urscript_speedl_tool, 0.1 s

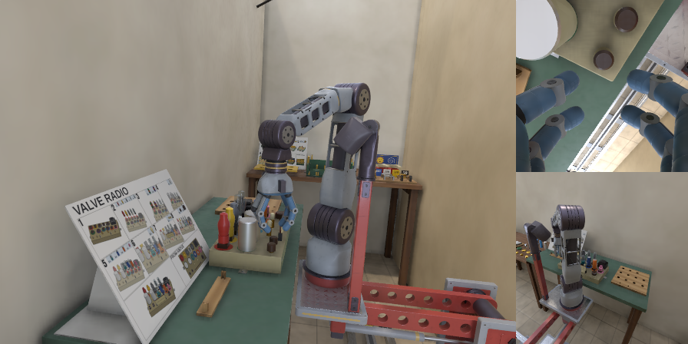R 57 305 881, 2 100 -1, 94 -1 35, 41, tips 19 -27 146, 18 30 146, -18 26 146, -18 -25 146. Base. Camera 426, 1 18 98, 100 -4 0

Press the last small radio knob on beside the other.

speedl(in_tool([0.000, 0.003, -0.173, 0.00, 0.00, 0.00]), a=5)
rq_move(141)
set_thumb([-0.005, -0.011, 0.001])
set_index([0.000, 0.000, 0.000])
set_middle([0.000, 0.009, 0.001])
set_ring([0.000, -0.009, 0.001])
set_base([0.000, 0.000, 0.00])
